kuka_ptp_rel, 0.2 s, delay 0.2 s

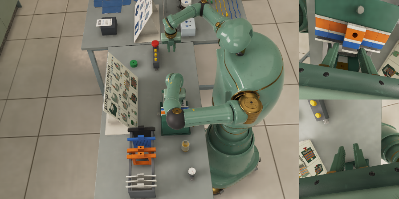R joints 50 72 -35 128 135 -134 9, 359 -345 239, -1 -1 -100, -100 0 1, 20. L joints 103 12 -108 111 114 -86 32, 365 5 166, 0 0 -100, 100 -1 0, 46. Torso joints 340. Base. Camera 423 969 1584, 5 -58 -81, -100 2 -7

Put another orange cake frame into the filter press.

R: PTP_REL {A1 0.14, A2 -0.11, A3 -0.12, A4 -0.04, A5 0.07, A6 -0.14, A7 0.15}
L: PTP_REL {A1 1.83, A2 2.35, A3 0.91, A4 0.30, A5 2.67, A6 -1.21, A7 -2.06}
